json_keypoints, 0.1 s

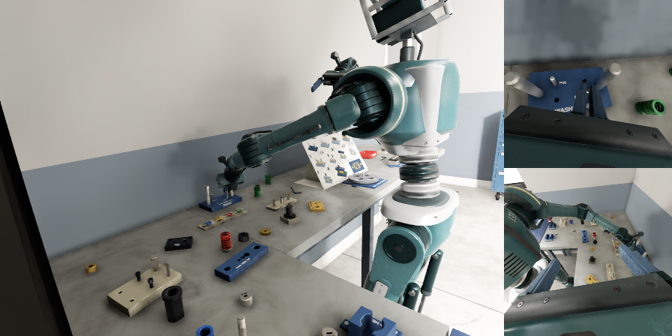R 358 -106 466, -5 90 -44, 99 11 11, 110. L 691 198 66, 67 -24 -70, -34 -94 0, 7. Base. Camera -282 925 461, 71 -66 -24, -69 -72 -8
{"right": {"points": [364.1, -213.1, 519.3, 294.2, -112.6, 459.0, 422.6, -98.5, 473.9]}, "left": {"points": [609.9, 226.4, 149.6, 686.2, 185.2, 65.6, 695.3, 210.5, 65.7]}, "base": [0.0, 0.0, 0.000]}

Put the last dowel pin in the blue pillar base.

{"left": {"points": [609.8, 226.3, 144.6, 687.3, 188.3, 60.7, 694.0, 207.2, 60.7]}, "base": [-0.2, 0.0, 0.000]}
